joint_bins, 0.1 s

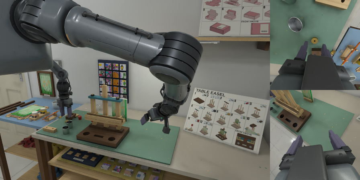R joints 59 65 -94 96 -23 16 50, 487 -238 204, 28 68 -68, 93 -38 0, 94. L joints 70 64 -123 98 -40 -15 -35, 330 410 70, 0 0 -100, -43 90 0, 49. Torso joints 604. Base. Camera -152 -757 605, 68 68 -29, 71 -71 0

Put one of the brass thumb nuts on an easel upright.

128 128 128 128 128 128 128 254 122 123 128 120 133 130 127 132 128 128 128 128
